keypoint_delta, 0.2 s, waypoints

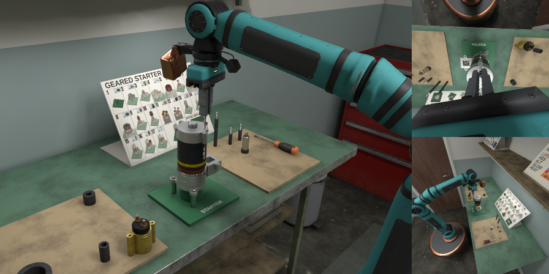R 11 352 886, 1 100 0, -52 0 -85, 8. Base. Camera 654, 2 44 90, 100 -4 0

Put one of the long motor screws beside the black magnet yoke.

R500545499497500495504500507 B500500500
